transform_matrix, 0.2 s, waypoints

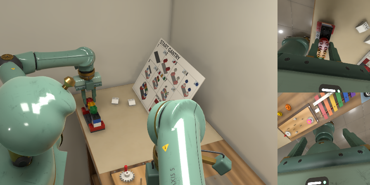R 403 -84 318, 0 0 -100, 0 -100 0, 110. L 206 648 90, 1 1 -100, 96 28 1, 30. Base. Camera 304 -441 821, 9 84 -54, 99 -10 1
right matrix: 1.000 0.000 -0.002 0.403 0.000 -1.000 0.000 -0.084 -0.002 0.000 -1.000 0.318; gripper: 0.110
left matrix: -0.282 0.959 0.006 0.206 0.959 0.282 0.007 0.648 0.005 0.007 -1.000 0.090; gripper: 0.030
base: 0.000 0.000 0.000

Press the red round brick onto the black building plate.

right matrix: 1.000 0.000 -0.001 0.403 0.000 -1.000 0.000 -0.083 -0.001 0.000 -1.000 0.319
left matrix: -0.282 0.959 0.007 0.206 0.959 0.282 0.006 0.648 0.004 0.008 -1.000 0.089; gripper: 0.000
